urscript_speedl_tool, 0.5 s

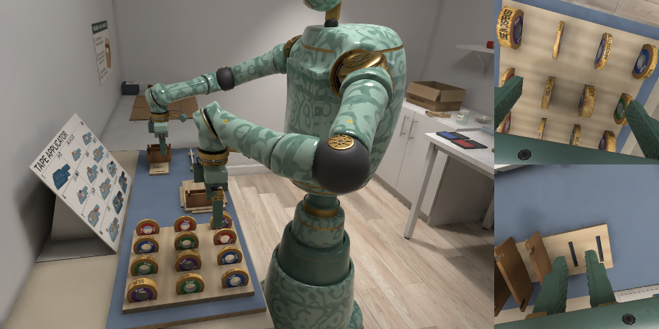R -301 504 1170, 1 100 1, 22 1 -98, 20. L -64 431 671, 0 100 0, 23 0 -97, 110. Base. Camera 602, 2 43 90, 100 -4 0

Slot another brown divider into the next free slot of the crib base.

speedl(in_tool([-0.035, -0.086, 0.002, 0.00, 0.00, 0.00]), a=5) # right
rq_move(209) # right
speedl(in_tool([0.000, 0.000, 0.000, 0.00, 0.00, 0.00]), a=5) # left
rq_move(0) # left
set_base([0.000, 0.000, 0.000])
